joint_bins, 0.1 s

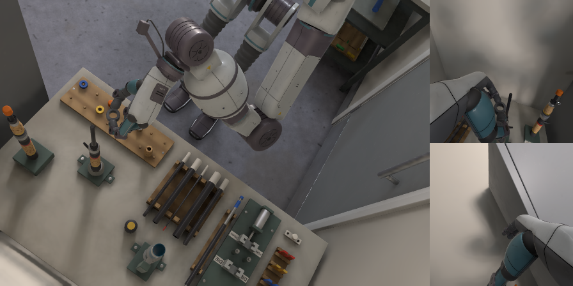R joints 90 62 -21 137 -121 78 -72, 586 -191 1483, 54 72 -43, 84 -48 25, 119, tips 21 -14 152, 30 130 154, 6 130 155. L joints 53 14 -30 132 -1 -108 84, 663 42 1085, 41 -44 -80, -76 -65 -3, 13, tips 24 -34 133, 26 -81 135, 9 -55 81. Torso joints 486. Camera 930 294 1957, -41 -4 -91, -62 74 25

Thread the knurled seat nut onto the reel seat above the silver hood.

127 128 128 128 128 128 128 255 128 128 128 128 128 128 128 128 128 134 128 130 121 135 131 126 0 128 128 128 128 128 128 128 128 128 128
